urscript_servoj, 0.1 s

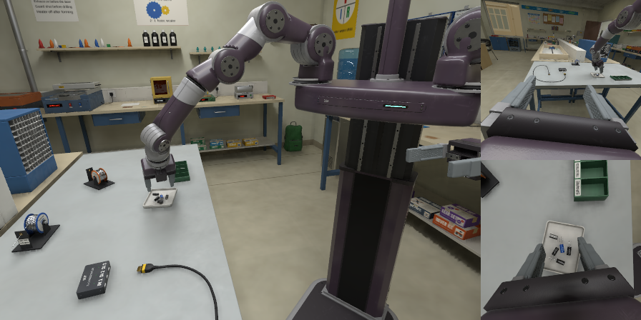R joints 31 69 49 20 -43 48 -64, 421 -536 59, -23 -46 -86, -90 43 1, 64. L joints 75 58 43 119 -112 -68 137, 255 168 252, 71 -70 -7, -71 -70 -11, 94. Torso joints 905. Base. Camera 845 185 444, -71 -61 -36, -64 77 -3
servoj([0.5389, 1.2057, 0.8554, 0.3499, -0.7546, 0.8408, -1.1234]) # right
rq_move(82) # right
servoj([1.3113, 1.0100, 0.7451, 2.0710, -1.9476, -1.1927, 2.3961]) # left
rq_move(0) # left
set_torso([0.905])
set_base([0.000, 0.000, 0.0000])

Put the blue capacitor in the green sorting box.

servoj([0.5682, 1.3126, 0.7790, 0.3143, -0.7597, 0.8350, -1.1419]) # right
rq_move(190) # right
servoj([1.3110, 1.0103, 0.7445, 2.0706, -1.9479, -1.1934, 2.3971]) # left
set_base([0.000, 0.000, 0.0002])
